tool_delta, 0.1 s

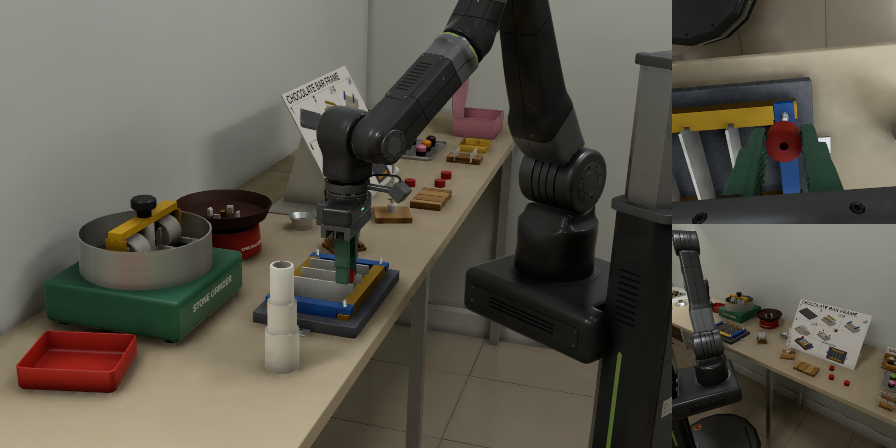R 24 541 1350, 0 100 0, -33 0 -95, 25. Base. Camera 639, 0 32 95, 100 -1 0

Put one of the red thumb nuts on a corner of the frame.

R501500517500500500476 B500500500
